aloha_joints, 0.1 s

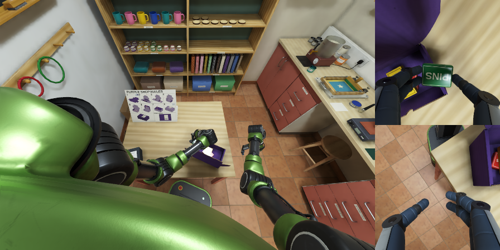R joints 1 20 61 -34 -97 -90, 516 -272 913, -25 11 -96, 10 99 8, 32, tips 0 -25 145, 12 24 147, -12 24 147. L joints -30 5 80 -44 -89 -97, 457 106 911, -10 13 -99, 58 81 5, 55, tips 0 36 145, 12 -37 147, -12 -37 147. Torso joints 822. Base. Camera 97 25 1812, 46 19 -87, 38 -93 0
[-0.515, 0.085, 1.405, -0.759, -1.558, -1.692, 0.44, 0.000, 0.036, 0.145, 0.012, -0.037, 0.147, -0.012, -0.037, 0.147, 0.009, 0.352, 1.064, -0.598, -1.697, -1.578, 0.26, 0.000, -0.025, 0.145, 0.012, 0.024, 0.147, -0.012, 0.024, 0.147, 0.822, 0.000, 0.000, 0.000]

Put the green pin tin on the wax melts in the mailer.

[-0.625, 0.265, 1.179, -0.652, -1.767, -1.388, 0.32, 0.000, 0.025, 0.143, 0.012, -0.028, 0.146, -0.012, -0.028, 0.146, 0.009, 0.352, 1.064, -0.597, -1.697, -1.578, 0.25, 0.000, -0.025, 0.145, 0.012, 0.024, 0.147, -0.012, 0.024, 0.147, 0.822, 0.000, 0.000, 0.000]
